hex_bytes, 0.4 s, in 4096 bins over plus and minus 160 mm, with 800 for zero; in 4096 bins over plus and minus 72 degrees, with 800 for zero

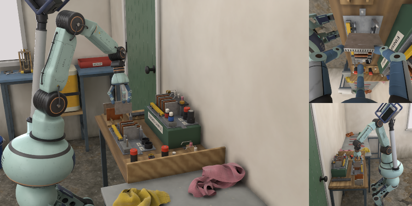R -181 612 1807, 9 96 -27, 97 -14 -17, 66, tips 0 -50 147, 37 22 147, -27 15 145. Base. Camera 782, 0 33 94, 100 1 0

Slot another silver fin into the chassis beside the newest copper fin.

69390CA5D800800800A348008008008047F37F0800800800800800800
